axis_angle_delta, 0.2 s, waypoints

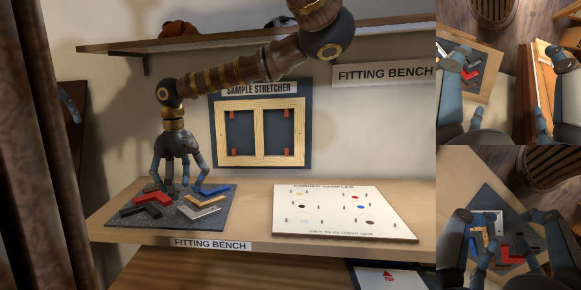R 479 5 131, 0 0 -100, -12 99 0, 76, tips 0 -48 179, 48 0 179, 0 48 179, -48 0 179. L 382 384 344, 0 0 -100, -95 32 0, 195, tips 0 110 179, 110 0 179, 0 -110 179, -110 0 179. Base. Camera -242 -372 465, 91 31 -25, 31 -95 -7

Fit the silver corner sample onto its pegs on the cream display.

right position: 0.5 0.2 -0.2; rotation: -0.29 0.95 0.11 0.3; gripper: 7.6; thumb: 0.0 0.0 0.0; index: 0.0 0.0 0.0; middle: 0.0 0.0 0.0; ring: 0.0 0.0 0.0
left position: 0.5 0.2 -0.2; rotation: -0.35 0.94 0.03 0.3
base: 3.6 1.4 0.1
